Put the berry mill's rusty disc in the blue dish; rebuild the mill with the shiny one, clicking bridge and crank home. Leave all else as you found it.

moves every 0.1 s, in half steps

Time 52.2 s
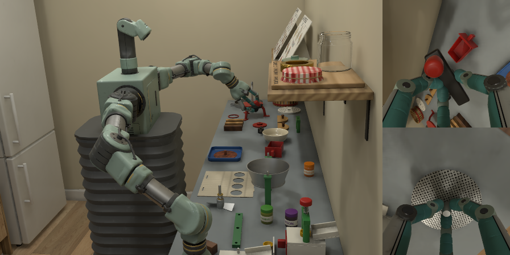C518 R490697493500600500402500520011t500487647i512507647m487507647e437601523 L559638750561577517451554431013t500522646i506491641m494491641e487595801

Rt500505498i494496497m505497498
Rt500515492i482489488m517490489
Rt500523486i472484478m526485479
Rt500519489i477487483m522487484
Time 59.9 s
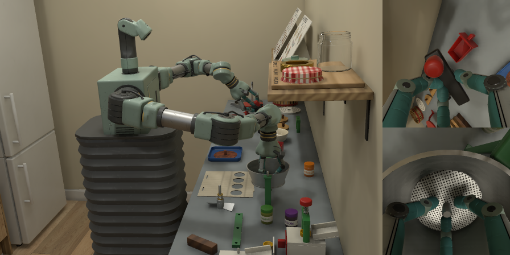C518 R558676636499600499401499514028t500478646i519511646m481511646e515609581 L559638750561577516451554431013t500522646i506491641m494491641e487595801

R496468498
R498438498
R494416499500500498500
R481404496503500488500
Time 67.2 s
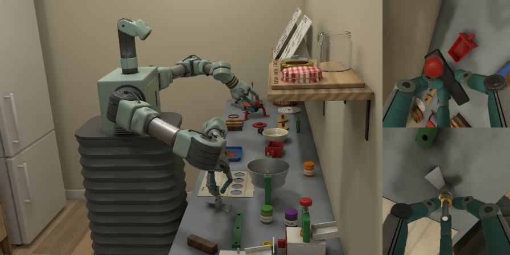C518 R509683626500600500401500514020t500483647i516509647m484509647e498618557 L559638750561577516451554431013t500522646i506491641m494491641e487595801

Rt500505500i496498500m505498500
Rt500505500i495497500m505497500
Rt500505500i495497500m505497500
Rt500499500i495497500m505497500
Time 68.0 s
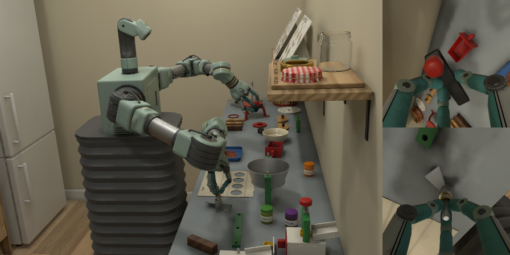C518 R509683626500600500401500514005t500489647i510506647m492505647e498618557 L559638750561577516451554431013t500522646i506491641m494491641e487595801

Rt500520489
hold
R498488498i478485483m520486484
R498474498
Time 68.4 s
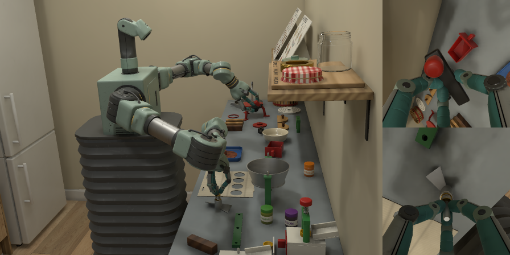C518 R509683626500600500401500514004t500490646i509506646m493505646e498618557 L559638750561577516451554431013t500522646i506491641m494491641e487595801

R500446498
R500418500
R504392502t500519489i478484483
R508374503t500521486i475482479m523484480
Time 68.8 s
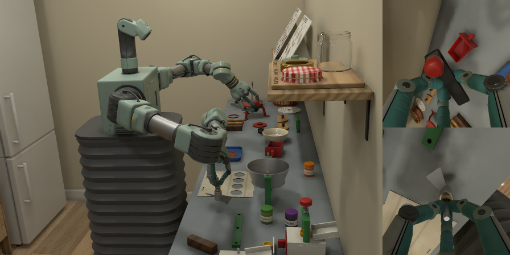C518 R509674626500600500401500514004t500490646i509506646m493505646e500611556 L559638750561577516451554431013t500522646i506491641m494491641e487595801

R519368504t500524484i472481476m526483477
R529366505t500525483i471480474m528482475
R547374509
R564382511
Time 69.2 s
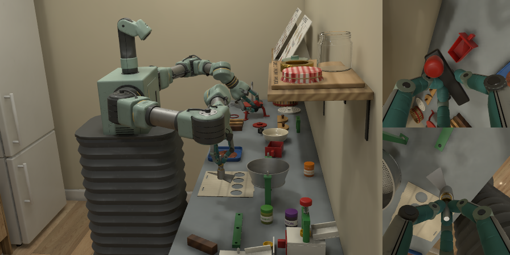C518 R513653627500600500401500514003t500490646i508506646m493505646e503597558 L559638750561577516451554431013t500522646i506491641m494491641e487595801

R584404517i471479474m527482476
R601426521
R615454524
R625474524
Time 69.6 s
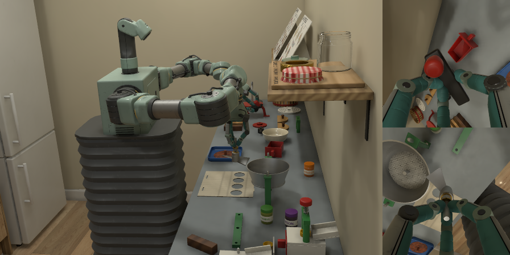C518 R530637630500600500401499514003t500490646i508506646m493505646e507586564 L559638750561577517451554431013t500522646i506491641m494491641e487595801

R627492524
R627506524
R607522518
R580538513
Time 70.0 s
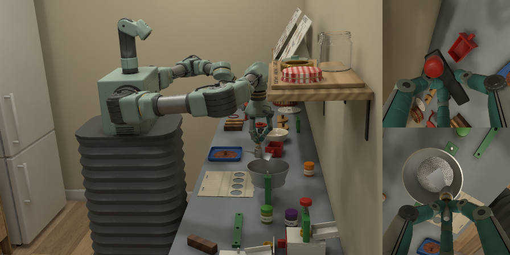C518 R551637635499600501401499514003t500490646i508506646m493505646e513584576 L559638750561577516451554431013t500522646i506491641m494491641e487595801

R547560507
R520576502
R504576500i472478474
R498562498500500498500
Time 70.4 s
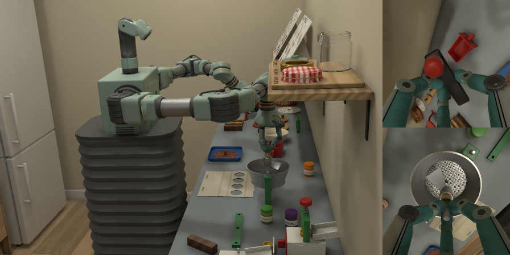C518 R558649636500600500401500514003t500490646i508506646m493505646e515591579 L559638750561577516451554431013t500522646i506491641m494491641e487595801

R496538496
hold
R496502498
hold
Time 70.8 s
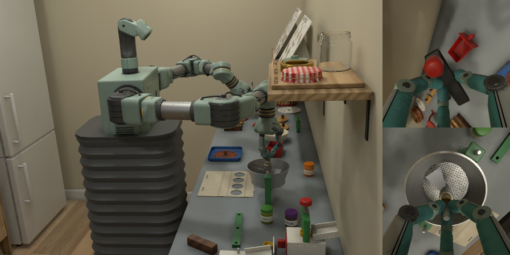C518 R557654636500600500401500514003t500490646i509506646m493505646e515594579 L559638750561577516451554431013t500522646i506491641m494491641e487595801

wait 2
R500498500496500500500m526481476
R500500500
R500504500496500500500
R498506500
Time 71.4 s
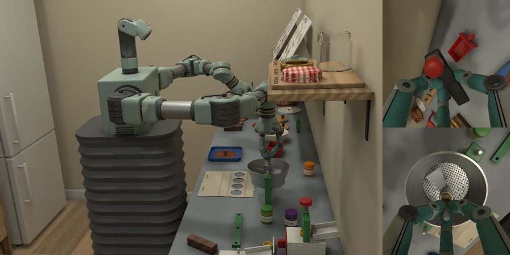C518 R558654636500600498401500514003t500490646i509506646m493504646e515594580 L559638750561577516451554431013t500522646i506491641m494491641e487595801

R498510498
R498510498
R498510498
R496510498i472478474m526482477
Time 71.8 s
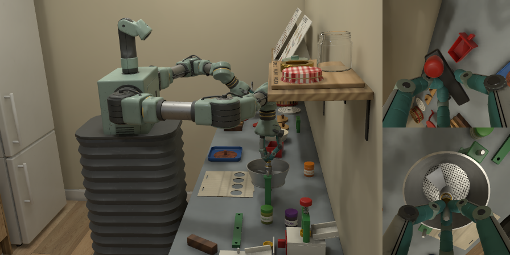C518 R558656636500600498401500514003t500490646i509506646m493504646e515595581 L559638750561577516451554431013t500522646i506491641m494491641e487595801

R496512498
R496512498
R498512498
R498510498
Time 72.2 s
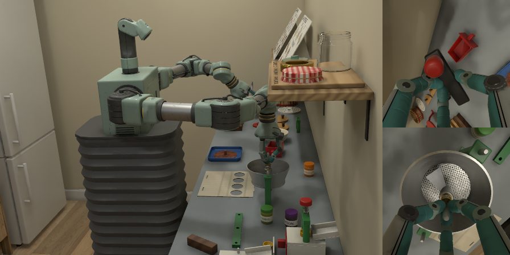C518 R558659636500600498401500514003t500490646i509506646m493504646e515597581 L559638750561577516451554431013t500522646i506491641m494491641e487595801

R498510498
R496510498t500517490i480485485m517487487
Rt500504498i495496497m504497497
R496502498t500499500i501500500m499500500
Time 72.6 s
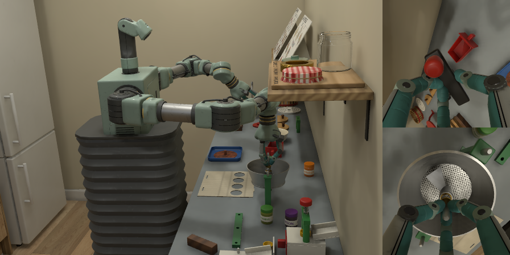C518 R558661636500600498401500514004t500489646i509506646m493504646e515598581 L559638750561577516451554431013t500522646i506491641m494491641e487595801

Rt500498500i502501500m498501500
Rt500497500i503501500m498502500
Rt500495500i504502500m495503500
Rt500490500i509505500m491505500
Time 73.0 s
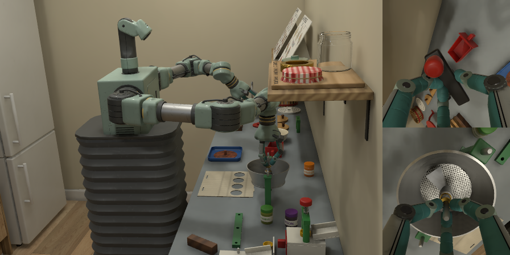C518 R558661636500600498401500514013t500484647i513508647m489507646e515598581 L559638750561577516451554431013t500522646i506491641m494491641e487595801

Rt500492500i507504500
Rt500495500
Rt500499500
Ri501500500m498501501
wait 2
R498486498t500495500i505503500m495503500
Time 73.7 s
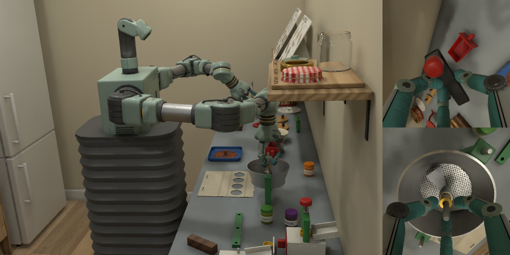C518 R558661636500600498401500514028t500478647i519511647m481511647e515598581 L559638750561577516451554431013t500522646i506491641m494491641e487595801

R498470496t500487500i511506500m489506500
R495450494500500496500
R488438485499500490500m492504500
R472446465498500480500
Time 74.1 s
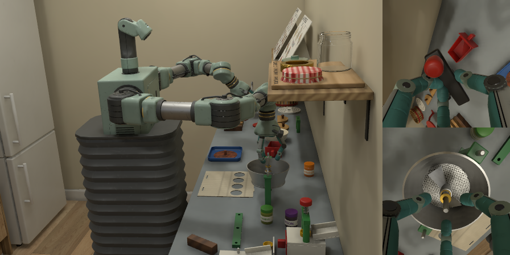C518 R558655636502600498401502514051t500466647i529517647m471517647e515594580 L559638750561577516451554431013t500522646i506491641m494491641e487595801

R453462439497500470500e461488418
R436484416496500460500e442504392
R429500403495498456500e429516383
R424514398495498454500
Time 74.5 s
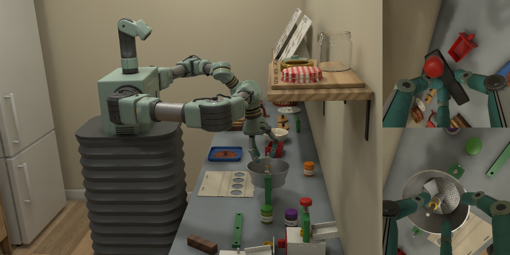C518 R551651626518598496403519514054t500465647i530517647m470517647e506593563 L559638750561577516451554431013t500522646i506491641m494491641e487595801

R422520396495498454500
R420526394495500458500
R420532392496500466500
R422542394498500484500
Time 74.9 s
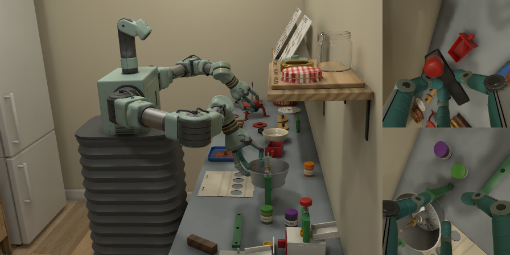C518 R538655606545589493412545512054t500465647i530517647m470517647e490597544 L559638750561577516451554431013t500522646i506491641m494491641e487595801

R428554397500500504500
R438570408503500524500
R447586419506500538500
R459598436507500544500
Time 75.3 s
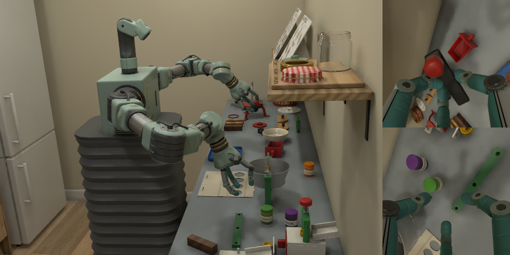C518 R527666591538592494409539513054t500465647i530517647m470517647e472602533 L559638750562577516451554431013t500522646i506491641m494491641e487595801

R468606449507500546500
R478610466507500547500e513532511
R485610477507500546500e530536521
R493598487506500538500e539532526
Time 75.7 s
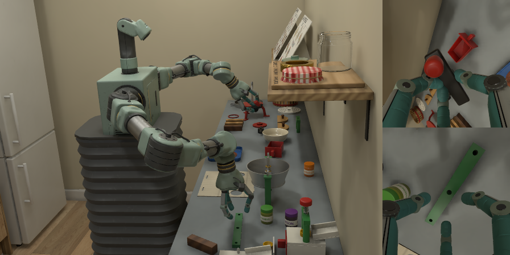C518 R523682584515599497402516514054t500465647i530517647m470517647e471608533 L559638750561577517451554431013t500522646i506491641m494491641e487595801

R495584494503500526500e533536525
R498560498502500514500
R498540500
R498520500
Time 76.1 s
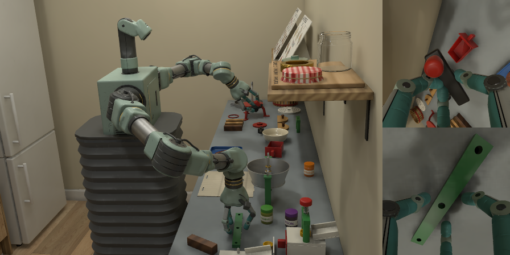C518 R522697583500600500401500514054t500465647i530517647m470517647e475613536 L559638750561577516451554431013t500522646i506491641m494491641e487595801

hold
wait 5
R500500500
hold
hold
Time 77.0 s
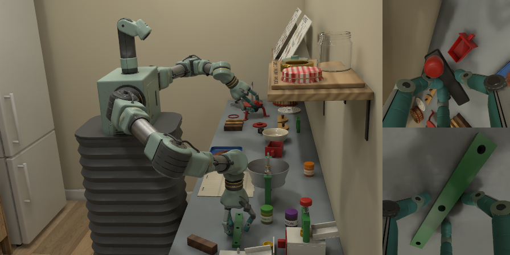C518 R522698583500600500401500514054t500465647i530517647m470518647e475614536 L559638750561577516451554431013t500522646i506491641m494491641e487595801

hold
Rt500509500i492496500m507495500
Rt500512500i489494500m510494500
R498500500t500512500i489494500m511494500
Rt500511500i490494500m511494500
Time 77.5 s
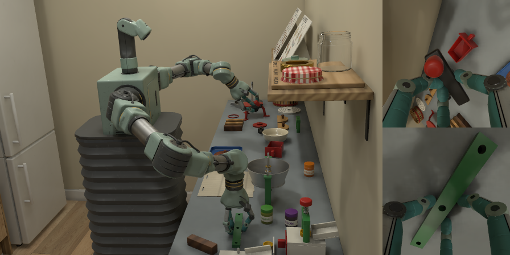C518 R522698583500600500401500514037t500474647i523514647m477514647e476614536 L559638750561577516451554431013t500522646i506491641m494491641e487595801

Rt500503498i497498498m502498498
Rt500506496i492494495m505495496
Rt500511494i488491492m510492493
Ri489492494
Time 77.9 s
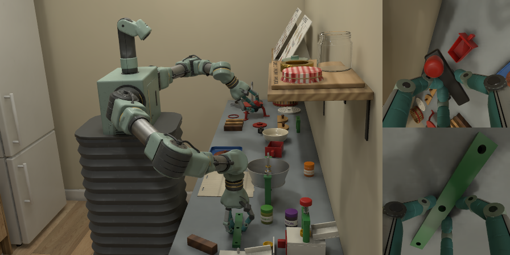C518 R522698583500600500401500514031t500475646i518512645m481512645e476614536 L559638750561577517451554431013t500522646i506491641m494491641e487595801

R496490500t500512496i492492496
R496478500i492493497m508494497
R498452500m507494497
R500422502i493492496m506493497
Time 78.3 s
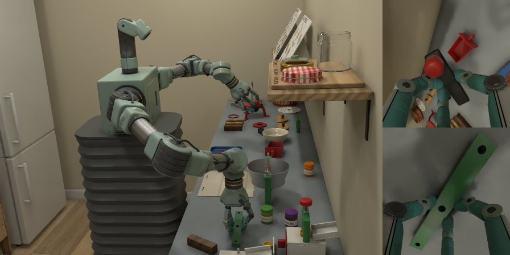C518 R522696583500600500401500514027t500475647i515512645m485512644e475612536 L559638750561577517451554431013t500522646i506491641m494491641e487595801

R505392508
R507374513
R513366523
R517366530
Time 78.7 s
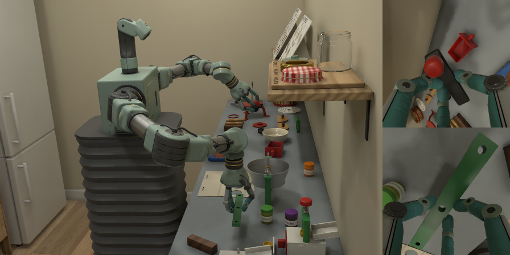C518 R523680584500600500401500514026t500475647i515512644m485512644e476603535 L559638750561577517451554431013t500522646i506491641m494491641e487595801

R525372544500502502500i495491496m504492497
R534378557
R544392572
R554408587e581446563
